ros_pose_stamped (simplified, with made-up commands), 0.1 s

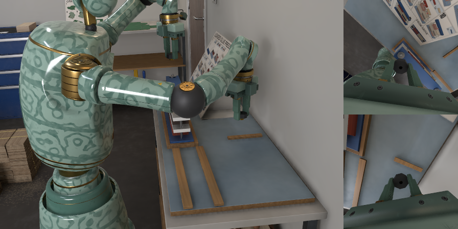R 599 -183 117, 1 0 -100, 82 58 1, 35. L 407 101 262, 0 1 -100, 53 -85 0, 34. Base. Camera 279 -1198 572, 8 92 -39, 99 -11 -5
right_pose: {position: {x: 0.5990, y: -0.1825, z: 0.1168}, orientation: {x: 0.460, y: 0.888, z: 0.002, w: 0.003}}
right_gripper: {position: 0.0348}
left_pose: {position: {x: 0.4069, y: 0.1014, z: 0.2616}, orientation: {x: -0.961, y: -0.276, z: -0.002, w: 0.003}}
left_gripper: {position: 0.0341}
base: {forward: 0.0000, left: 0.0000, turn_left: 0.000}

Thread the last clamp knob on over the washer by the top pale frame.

right_pose: {position: {x: 0.5743, y: -0.1797, z: 0.1362}, orientation: {x: 0.385, y: 0.923, z: -0.001, w: 0.000}}
right_gripper: {position: 0.0235}
left_pose: {position: {x: 0.4069, y: 0.1013, z: 0.2617}, orientation: {x: -0.961, y: -0.276, z: -0.002, w: 0.003}}
left_gripper: {position: 0.0230}
base: {forward: -0.0001, left: -0.0001, turn_left: 0.000}
